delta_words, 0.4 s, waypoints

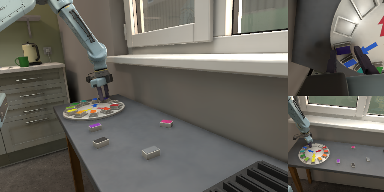R -189 206 900, 12 99 -4, -31 0 -95, 42. Camera 245, -2 24 97, 100 7 0

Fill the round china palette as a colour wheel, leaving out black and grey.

R right 2 up 24 near 19 tipaway 0
